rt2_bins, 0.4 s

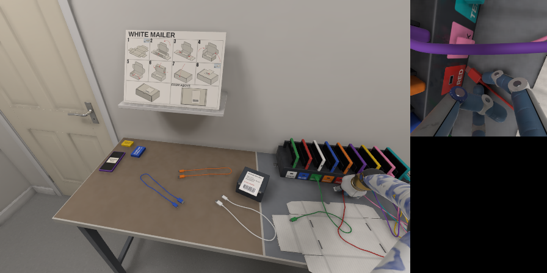R 668 -379 18, 52 -18 -83, -79 26 -55, 23, tips 0 28 102, 13 7 146, -13 7 146. Base. Camera 26 165 721, 79 13 -60, 17 -99 0

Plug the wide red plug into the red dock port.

0 128 128 126 128 128 128 206 128 128 127 129 130 129 126 131 129 128 128 128
